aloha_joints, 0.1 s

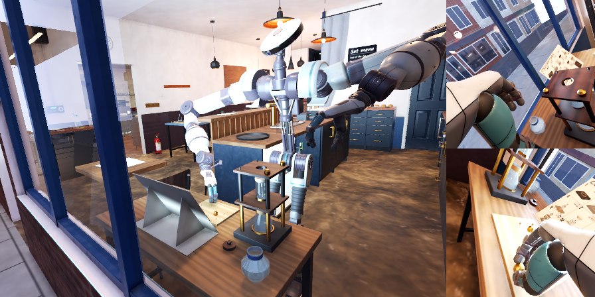R joints 63 71 -105 119 19 -18 39, 408 -245 754, 4 3 -100, 64 76 5, 12, tips 22 43 152, 33 77 154, 8 75 154. L joints 34 109 -39 128 129 -21 -40, 487 393 1155, 19 -17 -97, -74 63 -26, 68, tips 21 -14 153, 34 -102 155, 9 -102 154. Torso joints 554. Base. Camera 1310 658 1338, -73 -65 -22, -65 76 -6
[0.588, 1.901, -0.681, 2.227, 2.254, -0.359, -0.705, 0.57, 0.021, -0.014, 0.153, 0.034, -0.102, 0.155, 0.009, -0.102, 0.154, 1.097, 1.238, -1.841, 2.070, 0.327, -0.314, 0.677, 0.10, 0.022, 0.043, 0.152, 0.033, 0.077, 0.154, 0.008, 0.075, 0.154, 0.554, 0.000, 0.000, 0.000]

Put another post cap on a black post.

[0.588, 1.900, -0.683, 2.225, 2.255, -0.359, -0.707, 0.57, 0.021, -0.014, 0.153, 0.034, -0.102, 0.155, 0.009, -0.102, 0.154, 1.185, 1.244, -1.894, 2.118, 0.372, -0.352, 0.669, 0.00, 0.024, 0.061, 0.146, 0.032, 0.067, 0.151, 0.008, 0.066, 0.150, 0.554, 0.000, 0.000, 0.000]
